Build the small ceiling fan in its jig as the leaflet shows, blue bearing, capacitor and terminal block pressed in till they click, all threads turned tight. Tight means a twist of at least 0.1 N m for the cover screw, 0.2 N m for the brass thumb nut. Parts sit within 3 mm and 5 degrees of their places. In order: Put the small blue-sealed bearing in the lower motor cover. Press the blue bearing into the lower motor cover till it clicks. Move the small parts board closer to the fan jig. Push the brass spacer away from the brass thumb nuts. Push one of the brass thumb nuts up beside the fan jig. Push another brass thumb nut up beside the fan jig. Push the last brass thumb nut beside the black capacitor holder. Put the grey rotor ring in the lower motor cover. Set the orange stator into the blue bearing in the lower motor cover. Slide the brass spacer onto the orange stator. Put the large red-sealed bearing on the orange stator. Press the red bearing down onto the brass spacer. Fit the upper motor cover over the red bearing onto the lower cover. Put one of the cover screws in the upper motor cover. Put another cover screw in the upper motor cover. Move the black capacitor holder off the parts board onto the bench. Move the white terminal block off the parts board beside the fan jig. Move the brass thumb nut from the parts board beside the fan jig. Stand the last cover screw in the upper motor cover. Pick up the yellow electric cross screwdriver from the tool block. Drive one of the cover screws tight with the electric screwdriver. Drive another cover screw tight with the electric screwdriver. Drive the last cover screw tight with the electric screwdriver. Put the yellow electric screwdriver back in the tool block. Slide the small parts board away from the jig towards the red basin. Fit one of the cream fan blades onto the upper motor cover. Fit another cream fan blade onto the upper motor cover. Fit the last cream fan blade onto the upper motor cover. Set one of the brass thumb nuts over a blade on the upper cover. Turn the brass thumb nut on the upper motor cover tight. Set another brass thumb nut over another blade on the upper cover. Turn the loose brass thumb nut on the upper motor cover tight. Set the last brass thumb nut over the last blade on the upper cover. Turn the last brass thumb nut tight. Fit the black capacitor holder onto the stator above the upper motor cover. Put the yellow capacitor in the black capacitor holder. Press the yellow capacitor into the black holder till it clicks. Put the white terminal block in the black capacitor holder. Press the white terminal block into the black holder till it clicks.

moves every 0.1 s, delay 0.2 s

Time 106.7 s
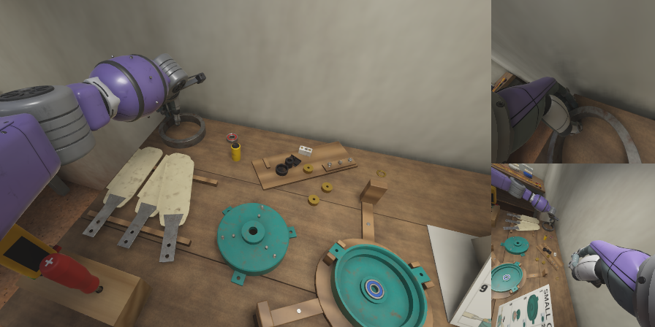C550 R602512290500600501444499583000t533578594i528606624m506540564r490538558e613525232 L441621401500600500559500419030t515476625i523430626m506431626r490460566e430555311 E517549

Lt500495500i500507500m500506500
Lt500496500i500507500m500506500
Lt500495500i500507500m500506500
Lt500495500i500507499m500506499
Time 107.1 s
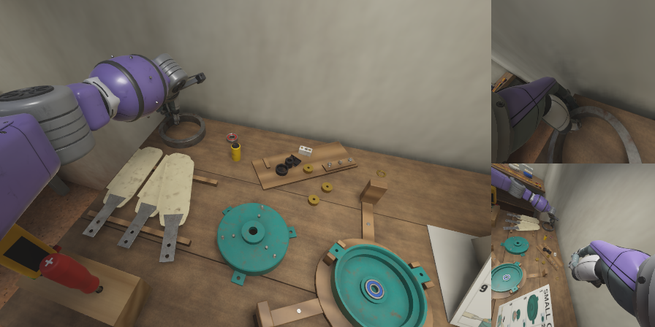C550 R602512290500600501444499583000t533578594i528606624m506540564r490538558e613525232 L441621401500600500559500419017t515470625i523438626m506437626r490460566e430555311 E517549

Lt500495500i500502499m500502499
Lt501491497i499507497m500506497r500500499
Lt503471486i496517493m499515492r500500497
Lt507455472i494526487m498524486
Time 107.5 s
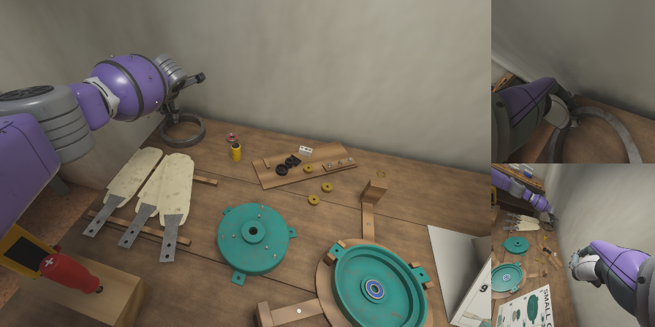C550 R602512290500600501444499583000t533578594i528606624m506540564r490538558e613525232 L441621401500600500559500419008t515465625i524443626m506442626r490460566e430555311 E517549

Lt508452466i493529484m497526483r500500497
Lt509452467r500500497
Lr500500497
Lr500500497
Lr500500497
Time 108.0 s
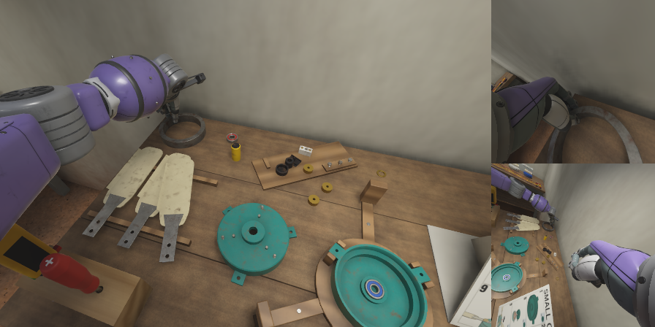C550 R602512290500600501444499583000t533578594i528606624m506540564r490538558e613525232 L441621400500600500559500419004t515463624i525444626m507444625r490460562e430555311 E517549

hold
Lr500499497
hold
hold
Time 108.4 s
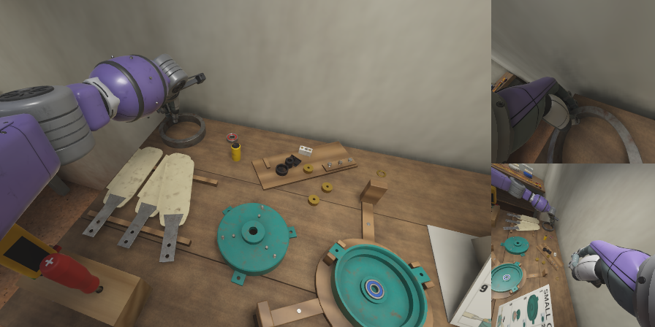C550 R602512290500600501444499583000t533578594i528606624m506540564r490538558e613525232 L441621400500600500559500419004t515463624i525444626m507444625r490459558e430555311 E517549

L501499500r500499499
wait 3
L500495500
L500489500
L500478500
